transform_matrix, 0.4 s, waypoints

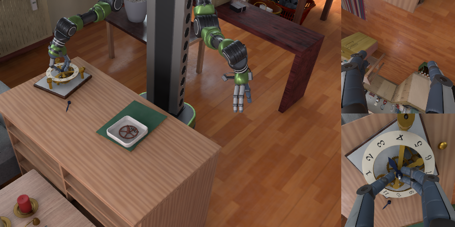R 540 -285 884, -4 1 -100, -90 43 4, 13, tips 0 -15 145, 12 14 146, -12 15 146. L 532 685 1057, 33 34 -88, -94 6 -33, 126, tips 0 75 145, 12 -74 147, -12 -74 147. Base. Camera 1761 930 2073, -67 -32 -67, -46 89 4
right matrix: -0.428 -0.903 -0.041 0.540 -0.904 0.428 0.008 -0.285 0.011 0.040 -0.999 0.884; gripper: 0.013; thumb: 0.000 -0.015 0.145; index: 0.012 0.014 0.146; middle: -0.012 0.015 0.146
left matrix: 0.059 -0.941 0.334 0.532 -0.937 0.063 0.343 0.685 -0.344 -0.333 -0.878 1.057; gripper: 0.126; thumb: 0.000 0.075 0.145; index: 0.012 -0.074 0.147; middle: -0.012 -0.074 0.147
base: 0.000 0.000 0.000

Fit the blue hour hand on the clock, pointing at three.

right matrix: -0.428 -0.903 -0.041 0.539 -0.904 0.428 0.008 -0.285 0.010 0.040 -0.999 0.886; gripper: 0.000; thumb: 0.000 -0.010 0.145; index: 0.012 0.007 0.147; middle: -0.012 0.006 0.147
left matrix: 0.059 -0.941 0.333 0.532 -0.937 0.063 0.343 0.685 -0.343 -0.333 -0.878 1.057
